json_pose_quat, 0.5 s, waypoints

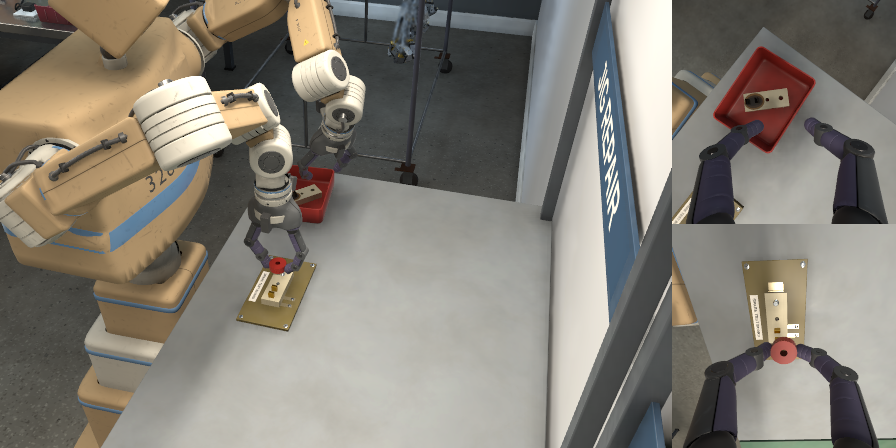R 315 -93 911, 0 -1 -100, 99 -12 0, 23, tips 0 -20 146, 0 19 145. L 330 189 920, -26 34 -91, 80 61 0, 47, tips 0 32 146, 0 -32 147. Base. Camera 597 -891 1699, -17 75 -64, 98 22 0
{"right": {"position": [0.315, -0.093, 0.911], "rotation": [0.003, 0.748, 0.664, -0.006], "gripper": 0.023, "thumb": [0.000, -0.020, 0.146], "index": [0.000, 0.019, 0.145]}, "left": {"position": [0.330, 0.189, 0.920], "rotation": [0.195, -0.433, -0.875, -0.096], "gripper": 0.047, "thumb": [0.000, 0.032, 0.146], "index": [0.000, -0.032, 0.147]}, "base": [0.000, 0.000, 0.000]}

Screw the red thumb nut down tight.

{"right": {"position": [0.305, -0.047, 0.877], "rotation": [0.001, 0.712, 0.702, -0.001], "gripper": 0.008, "thumb": [0.000, 0.000, 0.138], "index": [0.000, -0.008, 0.134]}, "left": {"rotation": [0.195, -0.434, -0.874, -0.097], "index": [0.000, -0.032, 0.146]}, "base": [0.000, 0.000, 0.001]}
